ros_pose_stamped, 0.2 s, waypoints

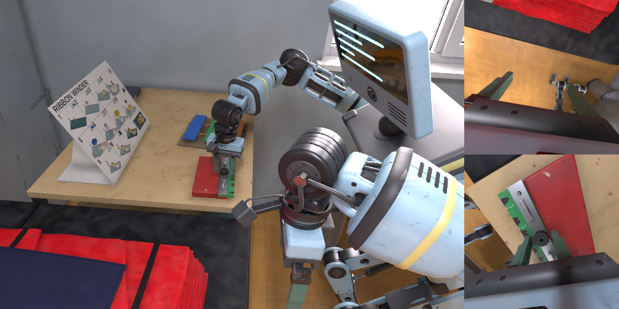R 583 -141 41, 1 1 -100, 98 -19 0, 40. L 443 402 256, 0 0 -100, 0 -100 0, 110. Base. Camera 536 746 698, 2 -83 -56, -100 -6 4
right_pose: {position: {x: 0.5831, y: -0.1414, z: 0.0408}, orientation: {x: -0.770, y: -0.638, z: -0.005, w: 0.002}}
right_gripper: {position: 0.0399}
left_pose: {position: {x: 0.4433, y: 0.4020, z: 0.2556}, orientation: {x: -1.000, y: 0.000, z: 0.000, w: 0.000}}
left_gripper: {position: 0.1100}
base: {forward: 0.0000, left: 0.0000, turn_left: 0.000}

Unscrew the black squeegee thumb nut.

right_pose: {position: {x: 0.5832, y: -0.1414, z: 0.0409}, orientation: {x: -0.771, y: -0.637, z: -0.005, w: 0.001}}
right_gripper: {position: 0.0000}
left_pose: {position: {x: 0.4434, y: 0.4021, z: 0.2555}, orientation: {x: -1.000, y: 0.000, z: 0.000, w: 0.000}}
base: {forward: -0.0001, left: -0.0002, turn_left: 0.000}
